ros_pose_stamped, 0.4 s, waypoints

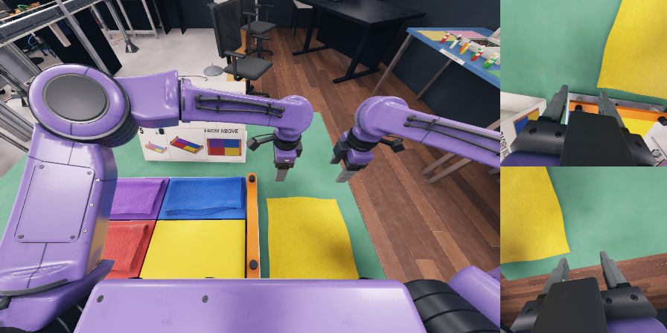R 426 -281 121, 0 0 -100, 100 -1 0, 61. L 429 -91 121, 0 0 -100, -100 1 0, 59. Base. Head 0 54. Camera 124 0 560, 58 0 -81, 0 -100 0
right_pose: {position: {x: 0.4259, y: -0.2806, z: 0.1209}, orientation: {x: 0.712, y: 0.703, z: 0.000, w: 0.001}}
right_gripper: {position: 0.0610}
left_pose: {position: {x: 0.4286, y: -0.0909, z: 0.1209}, orientation: {x: -0.703, y: 0.711, z: 0.002, w: 0.000}}
left_gripper: {position: 0.0588}
base: {forward: 0.0000, left: 0.0000, turn_left: 0.000}
head: {pan: 0.002, tilt: 0.949}

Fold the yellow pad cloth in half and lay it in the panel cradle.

right_pose: {position: {x: 0.4249, y: -0.2806, z: 0.1214}, orientation: {x: 0.712, y: 0.703, z: 0.001, w: 0.001}}
left_pose: {position: {x: 0.4276, y: -0.0908, z: 0.1214}, orientation: {x: -0.703, y: 0.711, z: 0.002, w: 0.001}}
base: {forward: -0.0637, left: 0.0000, turn_left: 0.000}
